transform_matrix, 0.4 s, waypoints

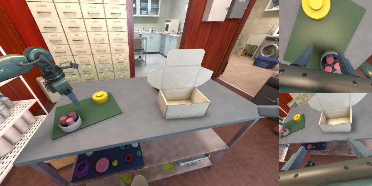R 282 -298 261, 68 41 -60, 41 -90 -15, 110. L 500 308 111, 14 -17 -98, -75 -66 1, 66. Base. Head 0 34. Camera 118 0 407, 82 0 -57, 0 -100 0
right matrix: 0.603 0.411 0.684 0.282 0.144 -0.899 0.413 -0.298 0.785 -0.150 -0.601 0.261; gripper: 0.110
left matrix: 0.646 -0.751 0.136 0.500 -0.732 -0.660 -0.168 0.308 0.216 0.010 -0.976 0.111; gripper: 0.066
base: 0.000 0.000 0.000
head: 0.000 0.601

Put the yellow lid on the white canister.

left matrix: 0.910 -0.412 0.049 0.595 -0.411 -0.911 -0.030 0.258 0.056 0.007 -0.998 0.101
